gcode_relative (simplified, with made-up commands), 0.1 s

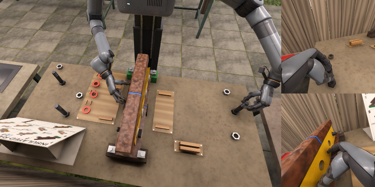R 441 -48 112, -2 87 -50, 99 -3 -10, 95, tips 17 -10 123, 28 98 125, 6 104 125, -13 40 66. L 415 598 102, 8 -46 -89, -99 -15 -1, 18, tips 17 -26 124, 25 -61 125, 6 -61 124, -13 -40 67. Base. Camera 840 88 795, -51 -8 -86, -15 99 0

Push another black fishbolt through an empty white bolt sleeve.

T1 G91 G1 X0.0 Y0.0 Z0.0 A0.0 B0.0 C0.0 S79.6
T2 G91 G1 X0.3 Y0.2 Z2.4 A0.0 B0.0 C0.0 S0.9
T2 M100 (thumb) 0.4 -4.6 -1.6
T2 M100 (index) -0.5 2.8 -0.8
T2 M100 (middle) 0.0 2.1 -1.1
